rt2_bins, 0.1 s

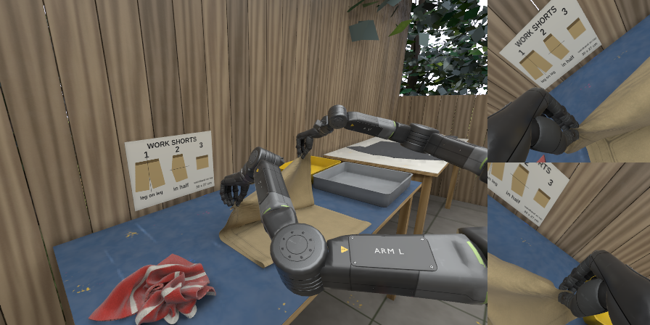R 715 -182 241, 21 1 -98, 98 0 21, 0, tips 17 37 124, 22 52 126, 5 49 126, -12 47 122, -28 49 109. L 718 201 147, 21 0 -98, -98 -1 -21, 0, tips 16 -38 124, 22 -51 126, 5 -49 127, -12 -47 121, -28 -49 109. Base. Camera 136 697 491, 71 -66 -26, -68 -73 -3

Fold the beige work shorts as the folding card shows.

0 128 128 128 128 128 128 255 128 128 128 128 128 128 128 128 128 128 128 128 128 128 128 128 128 128 128 130 128 255 128 128 128 128 128 128 128 128 128 128 128 128 128 128 128 128 128 128
